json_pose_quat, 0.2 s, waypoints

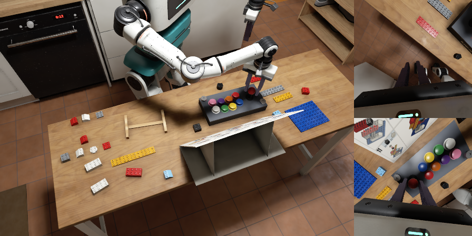R 538 -11 96, 0 0 -100, -100 -6 0, 41. L 380 250 153, 0 0 -100, 14 -99 0, 24. Base. Camera 688 -852 1046, -31 46 -83, 83 55 -1
{"right": {"position": [0.538, -0.011, 0.096], "rotation": [0.000, -0.727, 0.687, 0.001], "gripper": 0.041}, "left": {"position": [0.380, 0.250, 0.153], "rotation": [0.000, -0.997, -0.073, 0.000], "gripper": 0.024}, "base": [0.000, 0.000, 0.000]}

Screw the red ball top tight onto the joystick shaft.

{"right": {"rotation": [0.000, -0.865, 0.502, 0.001]}}
